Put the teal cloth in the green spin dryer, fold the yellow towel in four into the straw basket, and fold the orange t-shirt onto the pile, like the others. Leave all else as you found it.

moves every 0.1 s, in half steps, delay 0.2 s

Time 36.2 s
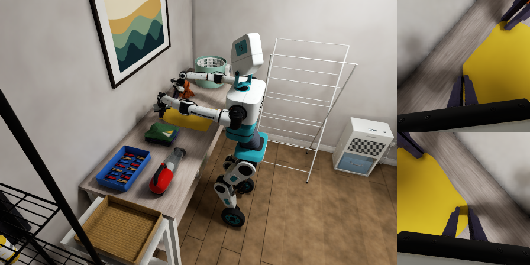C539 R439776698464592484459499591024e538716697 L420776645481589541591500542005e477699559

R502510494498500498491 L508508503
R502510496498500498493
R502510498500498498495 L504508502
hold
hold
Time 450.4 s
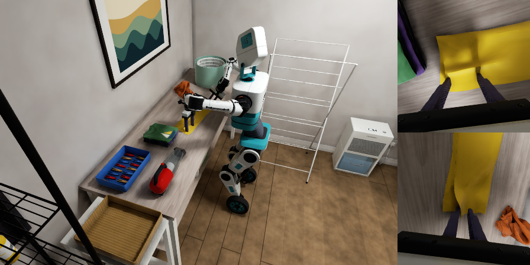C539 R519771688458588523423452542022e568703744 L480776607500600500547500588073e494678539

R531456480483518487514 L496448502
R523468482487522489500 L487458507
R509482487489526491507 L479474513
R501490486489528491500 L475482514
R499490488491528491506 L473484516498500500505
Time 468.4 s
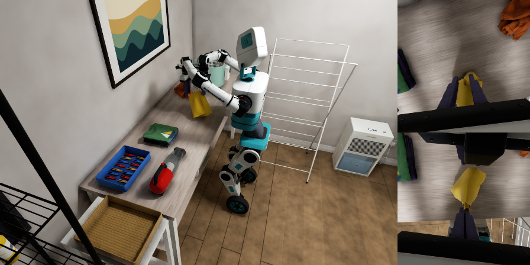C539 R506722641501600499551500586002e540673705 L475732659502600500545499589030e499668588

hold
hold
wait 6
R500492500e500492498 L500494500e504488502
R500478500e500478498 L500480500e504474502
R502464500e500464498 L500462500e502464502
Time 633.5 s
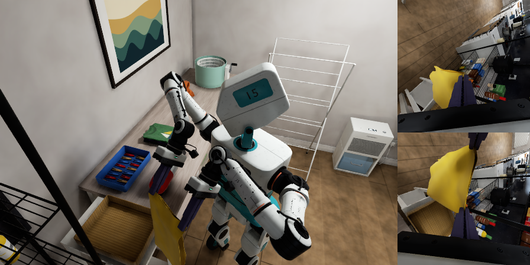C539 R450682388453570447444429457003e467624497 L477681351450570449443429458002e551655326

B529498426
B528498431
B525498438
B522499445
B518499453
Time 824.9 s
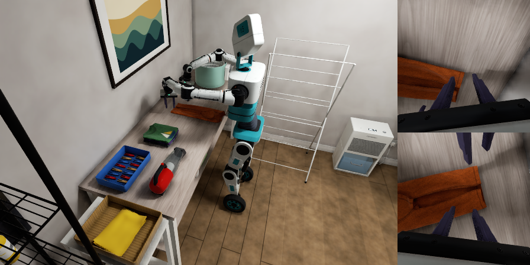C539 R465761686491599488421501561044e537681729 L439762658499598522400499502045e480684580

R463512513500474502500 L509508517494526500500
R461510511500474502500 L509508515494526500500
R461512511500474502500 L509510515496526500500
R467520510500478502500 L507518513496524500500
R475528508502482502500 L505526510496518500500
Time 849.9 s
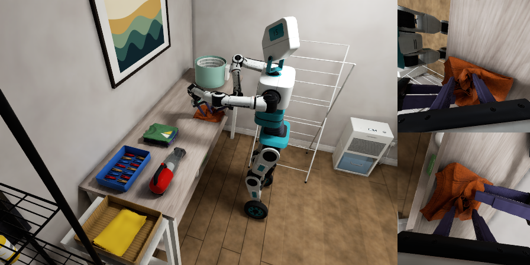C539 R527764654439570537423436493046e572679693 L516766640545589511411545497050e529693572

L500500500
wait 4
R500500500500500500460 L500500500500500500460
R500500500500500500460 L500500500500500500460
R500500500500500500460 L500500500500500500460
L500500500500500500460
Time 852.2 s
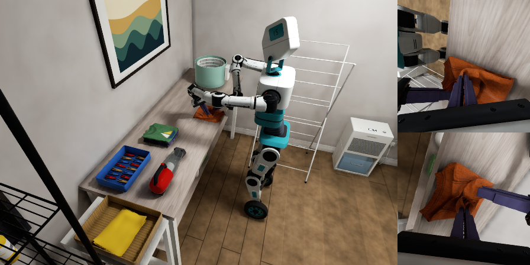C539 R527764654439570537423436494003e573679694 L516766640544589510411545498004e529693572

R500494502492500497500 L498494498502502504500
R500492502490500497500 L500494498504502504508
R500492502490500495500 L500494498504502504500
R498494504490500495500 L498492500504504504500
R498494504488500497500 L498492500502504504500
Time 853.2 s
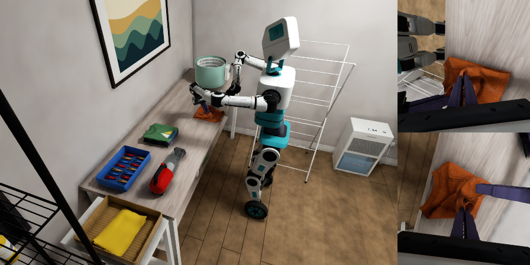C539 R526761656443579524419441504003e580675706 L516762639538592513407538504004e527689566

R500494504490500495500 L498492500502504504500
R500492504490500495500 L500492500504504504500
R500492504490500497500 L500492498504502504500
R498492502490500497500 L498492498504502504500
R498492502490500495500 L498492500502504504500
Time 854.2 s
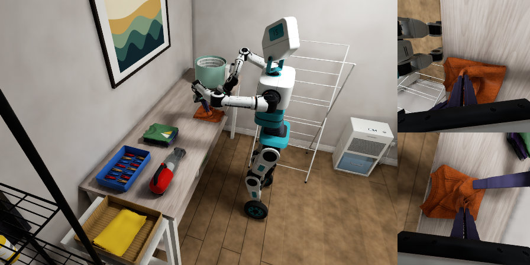C539 R526756657449585508416448514003e589673716 L515758639531594516405530512004e526686561

R498494504490500497500 L500492500504502504500
R498494504490500497500 L500494500504504504500
R498494504490500495500 L498494500504504504500
R498494504490500495500 L498492502504504504500
R498494504490500495500 L498492500502504504500
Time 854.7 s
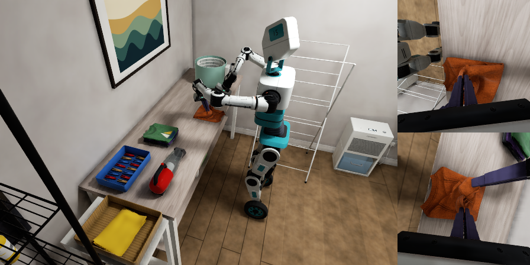C539 R525755658452588500414453519003e593673721 L515756639528594518405526515004e526684558

R498494504488500497500 L498492500502502504500
R498496504488500497500 L498492500504502504500
R498494504490498495500 L500492500504504504500
R498494504490498495500 L500492500502504504500
R498494504490500497500 L498492500502504504500
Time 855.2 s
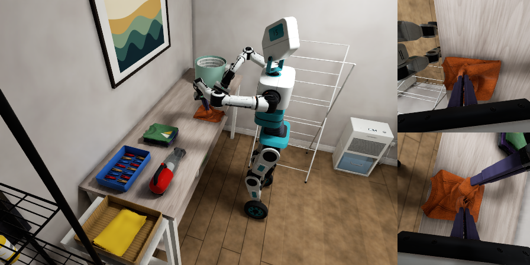C539 R524753659455589491412458522003e597674724 L514754639525595520404521519004e526683556

R500494504490500497500 L498492502504504504500
R498494504490500495500 L498492502504502504500
R498494504490500495500 L498492500504502504500
R498494504490500495500 L498492500504504506500
R498492504490500497500 L500492500
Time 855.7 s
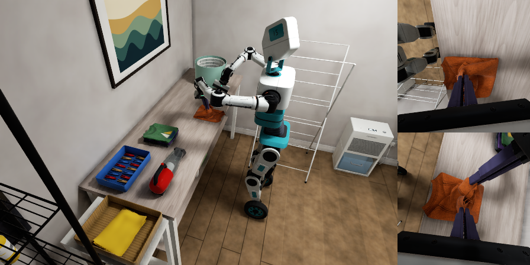C539 R524751660458589482411463526003e601675727 L514752639522595522404517522004e526681554

R496492504490500497500 L500492500502504504500
R496494504488500497500 L498492500502504504500
R498494504488500495500e508500505 L498492502504504504500
R498492504490500495500 L500492502504502504500
R498492504490500497500 L498494500504502504500
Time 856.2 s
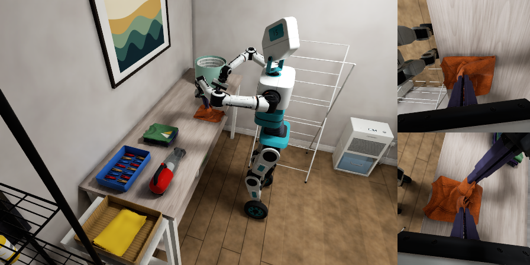C539 R523750661461588473410469529003e604677729 L514750639519595523404513526004e526680553

R498494504490500497500 L498494500502504504500
R498494504490498495500 L500492500502504504500
R500494504490498495500 L500492500504504504500
R498492504490500497500 L498492500504504504500
R498492504490500497500 L498492502504504504500
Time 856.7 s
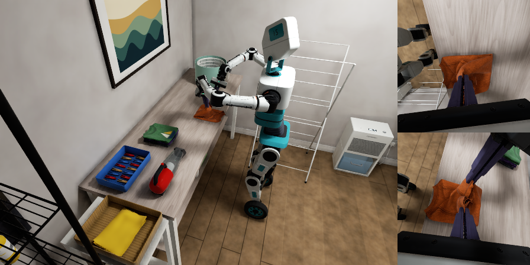C539 R523748662464587465408475531003e606678731 L513748639516595525404508528004e526679551

R498494504490500495500 L498492502502502504500
R498494504490500495500 L498492500502502504500
R498492504490500497500 L498492500504504504500
R498494504488500497500 L500492500504504504500
R498494504488500495500 L500492500502502504500
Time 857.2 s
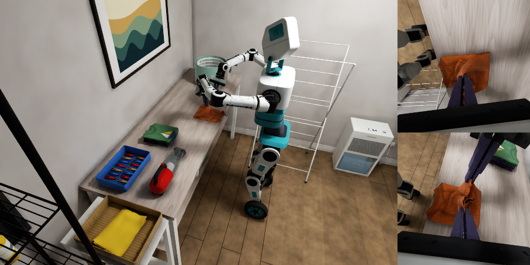C539 R522745663467584457408480533003e607681732 L513746639513595527405504531004e526678549

R498492504492500495500 L498492502502502504500
R498494502494500498500 L498494502502504504500
R500498500494500498500 L500496500
R500498502 L500498500502500502500
hold
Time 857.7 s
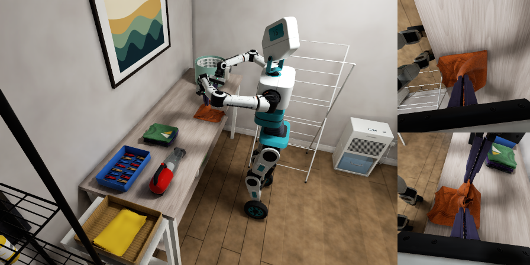C539 R522744664470582451407486534003e608683732 L513744640510595529406500534004e526677548

hold
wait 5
L500498500
R500498500502500500500 L498498498500502502500
R500496502 L498496498
R500496502502500500500 L498496498502500502500
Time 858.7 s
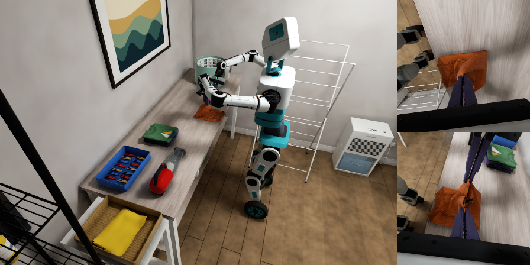C539 R521744664470582451407486534003e608683732 L513744640510595529406499534004e526677547

R500498504502500502500 L498496500502500504500
R500498502 L498496500502500504508
R500496504502500500500 L498496498502500504500e503486492
R498494504504500500500 L496494498502500504500e502486494
R498494504506500502500 L496494496502500504500e500496494
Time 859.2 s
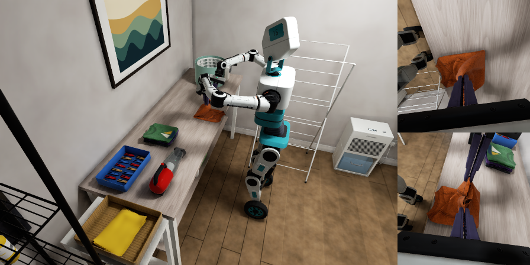C539 R521743665469582452407484533003e608682733 L512743639507595531406496534005e526676546

R500494502 L496494498502500504490
R500492504504502500500 L496494498502500504500
R500492504504502500500 L496494498502500504500
R500494504504500502500 L496492496502500504500
R500494504504500502500 L496492496502500506500
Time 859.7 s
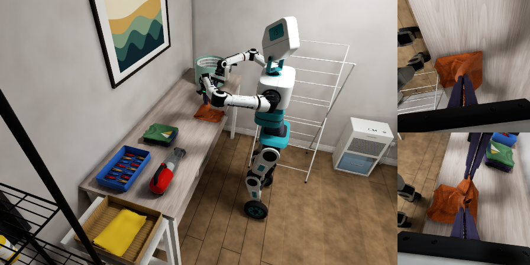C539 R521741666467584456408481533003e608680732 L511741639503595532406492534004e526675544

R498494506506500502500 L496494498502500506500
R498494504 L496496498
R498494502504502500500 L496494498502500504500
R500494504504502500500 L496494498502500506500
R500494504504500502500 L498494498
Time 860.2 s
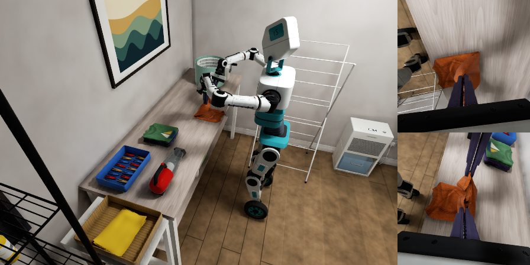C539 R520739667466585460408478533003e608678732 L510739638499594533407487533004e527674542

R500496504 L498496498500500504500
R500496502502500500500 L498496498
R500496502502500500500 L498496498502500502500
hold
R500498502502500500500 L498498500502502502500
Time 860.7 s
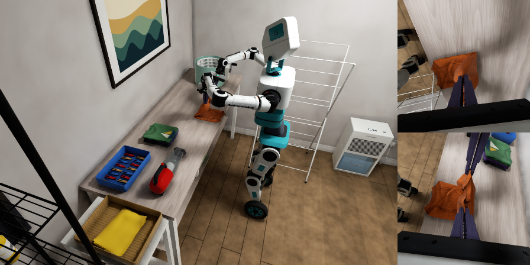C539 R520738668465585462408477532003e609677732 L509738637496594534407484533004e527673541

hold
L500500500500500502500
L500500498
hold
hold
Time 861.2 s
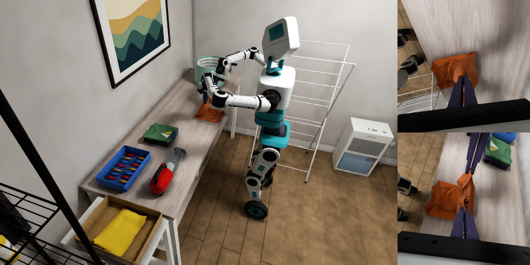C539 R520738668465586463408476532003e608677732 L509738637495594535407483534004e527673540

hold
R502502500502502500500 L502502500
R504504500502502500509 L504504498500500502509
R508506499502500500500 L508508497
R514510497504500498490e504490500 L512510497500500502490
R518514495504502498500 L516514495500500504500
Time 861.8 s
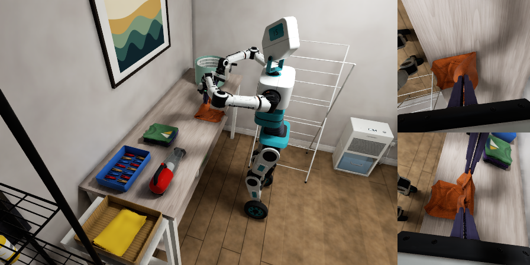C539 R522739668464586464409476532003e609677732 L511739637494594535408482534005e527673539

R518516495506502498500 L519514493500498506500
R520518495506502498500 L521516493e502492494
R521518493506502498500 L521518493498500504500e502492496
R520518495506502496500 L521518493498500504500
R522518496506502496500 L521520491498500504500
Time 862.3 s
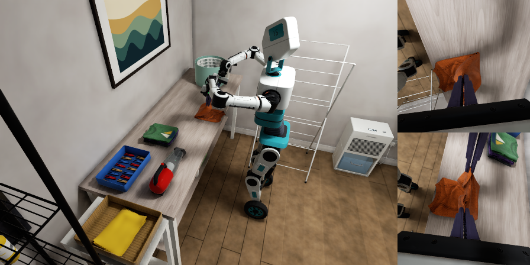C539 R526743666465588469409475533003e610675732 L515743635491594534408479533004e528672538

R521518493506502498500 L519520491500500504500
R518520495506502498500 L519520493500498504500
R518522495506502498500 L519522493498498504500
R518524495 L517524493498500504500
R517524493504500500500 L516524495498500504500
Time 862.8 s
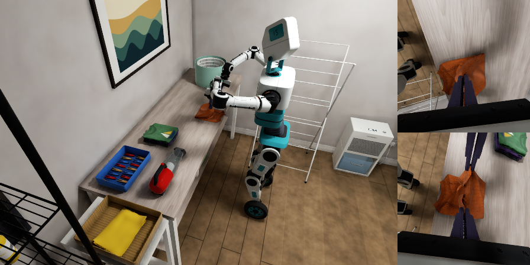C539 R532748665466591475409475533003e609676732 L521748633487594533409476532004e528673537

R518524495506502500500 L516522495
R518524495506502498500 L517522493498500502500
R517522493506502498500 L517522493498500504500
R516522495506502500500e492496495 L516524495
R516524495506502500500 L516524495498498502500
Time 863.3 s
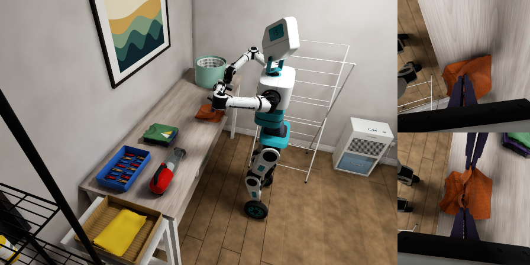C539 R537755663466592480409473533003e608677732 L526755632484594531409474533004e527675538

R514524495506500500500 L517524493498498502500
R514526495 L515524493498500504500
R514524495504502500500 L512524495
R514526497504502500500 L510526495500500502500
R512526497504502500500 L510528497500500504500
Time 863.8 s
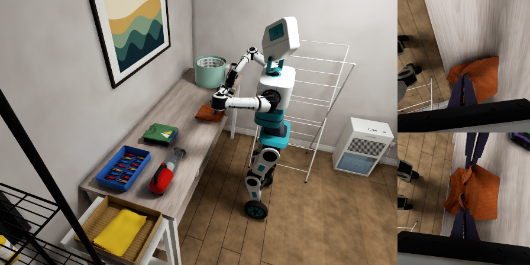C539 R540761662465592484410471532003e606678731 L529761630482594530410472532004e527678539

R510526497504502500500 L510526497
R510526497504500500500 L510526495
R510526497504500500500 L510526495500498502500e499508510
R508522497504502500500 L508522497500498504500
R508518499 L506516498
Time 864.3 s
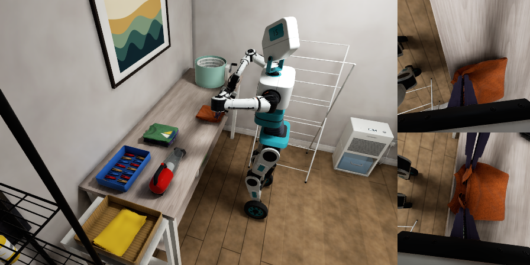C539 R543769661464593488410470532003e604682730 L532769629480593530410471532004e526681541

R506512500502500502500 L504512498
R504508500 L502508498
L502504498
R500502500
hold
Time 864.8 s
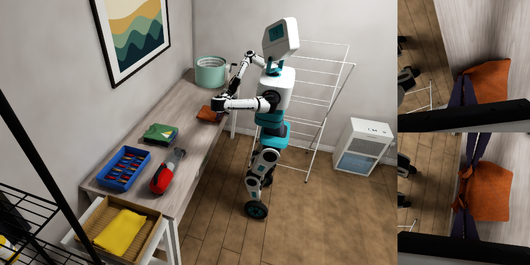C539 R545772661463592489411468532003e603684730 L533772629479593530410470532004e526683542

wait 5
R500500500500500498500
L500502500
L500502500498500500500
L500502500498500498515
R500500500500502498500 L500500500500500498503
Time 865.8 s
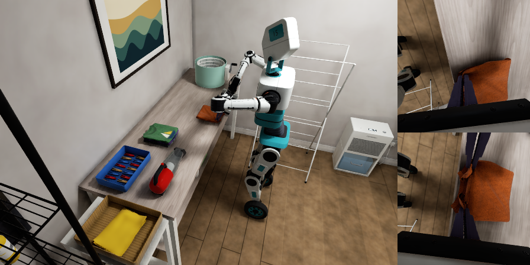C539 R544772660464593489410469532003e603684730 L533772629479593529410470532004e526683542

hold
R500500500500500498500 L500500500498500500500
R500502502 L500500500498500498500
R500502502500500498500e498492500 L498500500500500498497
L498502500500500498500
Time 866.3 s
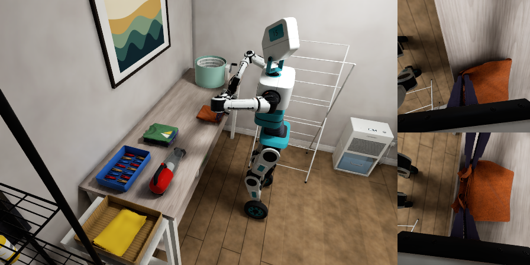C539 R544772660465593489410470532003e603683729 L533772629481594528410472532006e526683542

R500500500500500498500 L500502500498500498500
R500502500498500496500
L500500500498500498500
R500502500500500498500 L500502500498500498509
R500502500500500496500 L500502500498500498500
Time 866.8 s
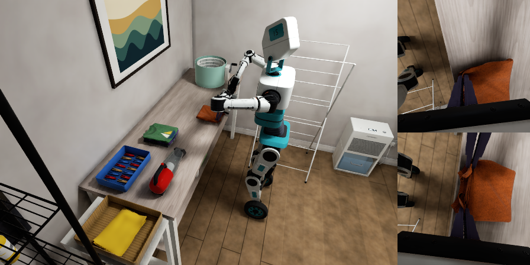C539 R544772661468594488409473532003e602682729 L533772629482594528409474532004e526683542

L500500500498500498500
R500500500498500496500 L498500500498500496500
hold
R500500500498500496500 L500502500498500498500
R500502500 L500502500498500496500
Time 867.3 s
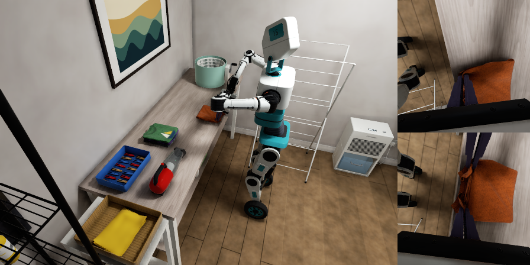C539 R544772660471595488409476532003e601682729 L533772629485595526409477533005e526682543

R498502500500502496500 L500502500
R500502500500502496500 L500502498498500496507
R500502500498500496500 L500502498498500496500
R500502502498500496500 L500502500498500496500
R500502502498500494500 L500502500498500496500
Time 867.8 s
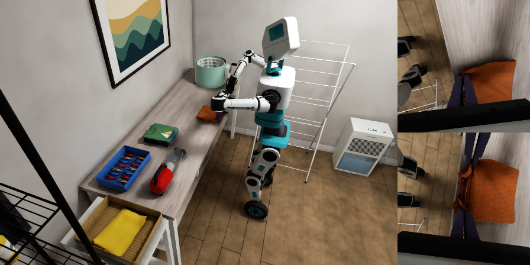C539 R544773660473596487408479533003e601682728 L533773629488596525408480533005e526683543

L500502500498500496500
R500502500500500494500 L498502500498500496500
R500502500498500494500 L500502500496500496490
R500502500498500496500 L500504500
R502502500498500496500 L500504500498500496500
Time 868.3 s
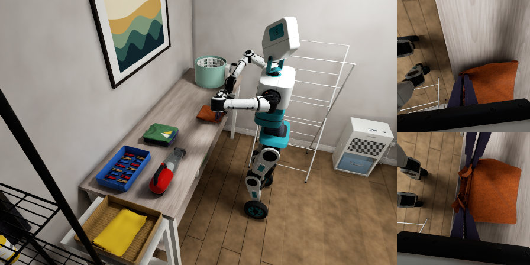C539 R544773660478597486407484533003e600682728 L533773629492597524407484534004e526683543

R502502500500500494500 L500502498498500496500
R500502500500500494500 L500502498496500496500
R500502500498500496500 L500504500496500496500
R500502500498500496500 L500504500498500494500
R500502500498500494500 L500502500498500496500
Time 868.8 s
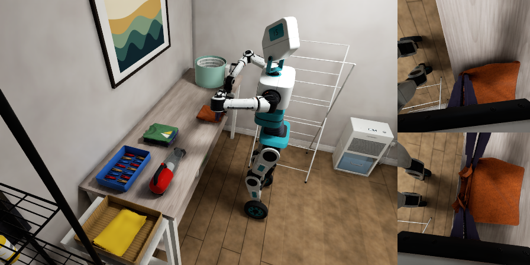C539 R544773660482597485407488533003e599682727 L533773629495597522407487534004e526683544

L500504498496500496500
R500502500500500496500 L500504500496500496500
R500502500498500496500 L500504500496500496500
R500502500498500494500 L500504498498500496500
L502504498498500496500
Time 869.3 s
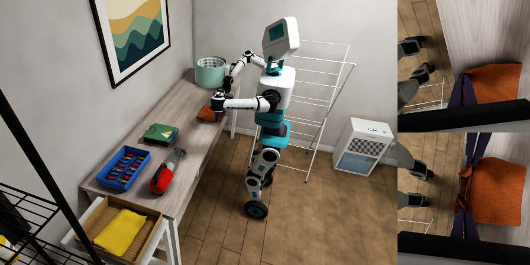C539 R544773660485598484406491533003e598683726 L533773629498598520406491534004e525684545

R500504500500500496500 L500504498496500496500
R500504500500502496500 L500506500496500496500
R500502502498502494500 L502506500498500496500
L502504498498500496500
R500502500498500496500 L500504498498500496500
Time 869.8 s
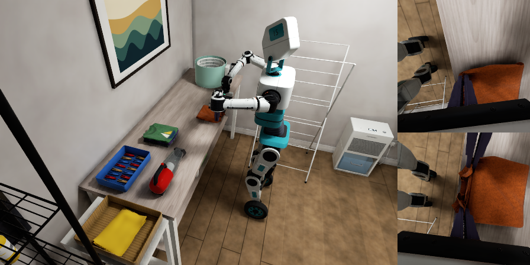C539 R544774660489598483406495534003e597683726 L533774629502598519406495534004e525684545

L500504500496500496500
R500502500500500496500
R500502500500500496500 L500504498498500498500
L500506498498500496500
R500502500500500498500
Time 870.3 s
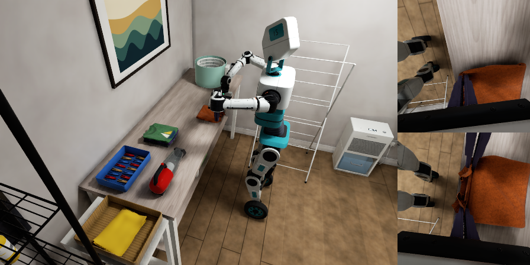C539 R544774660492598482406499534003e597683725 L533774629504598517406498534004e525685546

R500502502500500496500
L500504498498500498500
R500502500498500498500
R500504500498500498500 L502506498496500498500
L502506498496500498500
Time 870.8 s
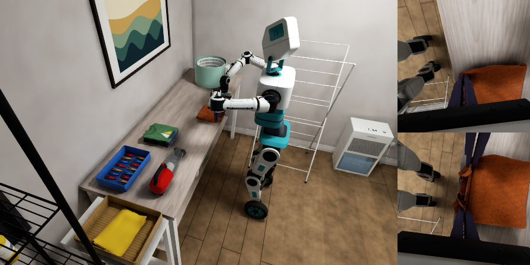C539 R544774661494598482406501534003e596684725 L533774629506598517406500534004e525685546

R500502500500500498500
R500502500500500496500 L500506498498500498500
hold
L502506498498500498500
L502506498498500498500
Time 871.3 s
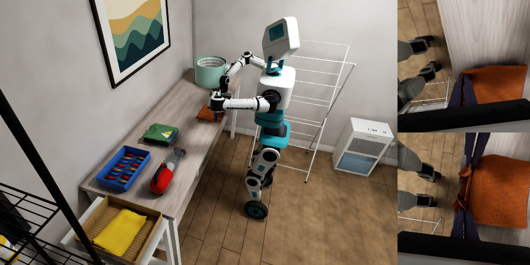C539 R544774661496598481406503534003e596684725 L533774629507598516406502534004e525685547

hold
R500502500500500498500
hold
L500506498498500498500
hold
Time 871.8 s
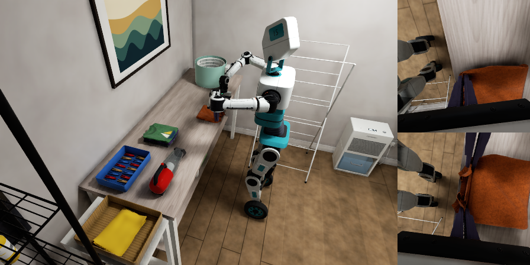C539 R544774660497598481406503534003e595684724 L533774629508598516406502534004e525686547

hold
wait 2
R502504500
L502504498
hold
R500504502
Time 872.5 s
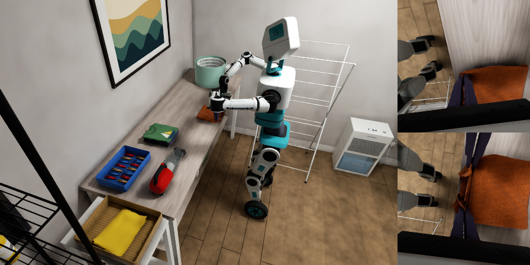C539 R544774660497598481406503534003e596684724 L533774629509598516406503534004e525686547

hold
R502504500
R506504498 L506506496
R508504499 L510504495
R510502499 L510504495
R510504499 L508506497
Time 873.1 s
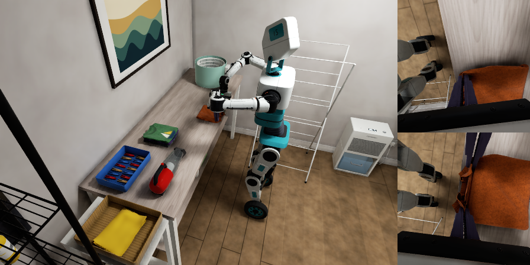C539 R545774660496598481406503534003e596684725 L534774629509598516406503534004e525686546

R506504498 L504506496
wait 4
R502504500
R504506498 L504506496
R508506497 L508506495
R510504497 L510506495
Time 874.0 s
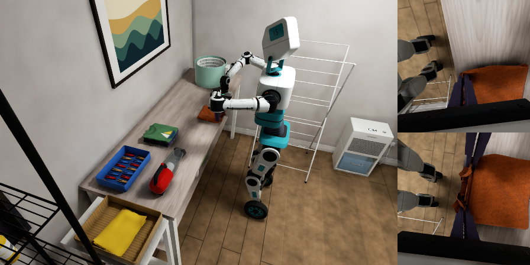C539 R546775660496598481406503534003e596684725 L535774629509598516406503534004e525686546

R512504497 L510506495
R512504497 L511506493
R512504497 L513504493
L510504495
hold
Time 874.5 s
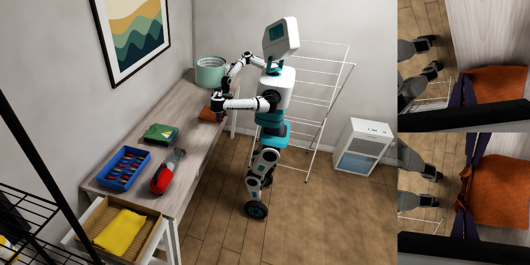C539 R548775659496598481406503534003e597684726 L537774628509598516406503534004e525685545

R504506500
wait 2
R504502500500500498514 L504504496498500500515
R508502499500500498513 L506504496498500500512
R510500499 L506502496
R510498499500500498521 L508500497498500498520
